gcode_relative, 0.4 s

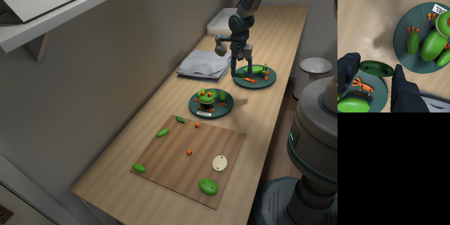R 423 -229 146, 8 1 -100, 100 -2 8, 59. Base. Camera 302 673 748, 38 -65 -66, -92 -35 -18

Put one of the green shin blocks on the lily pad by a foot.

G91 G1 X-16.9 Y-90.5 Z-25.8 A0.1 B-0.1 C-11.7 S54.0
